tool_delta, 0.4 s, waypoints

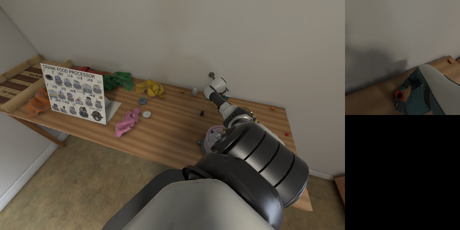R 337 675 665, -7 98 17, 94 0 35, 9, tips 15 29 124, 15 61 125, 7 45 63, -10 42 56, -22 42 51. Base. Head -43 53. Camera 690, 0 80 60, 100 0 0

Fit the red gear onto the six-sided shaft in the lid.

R528468467503500484491t501510498i501491497m500500500r499501499l500499500 B500500500 E501500
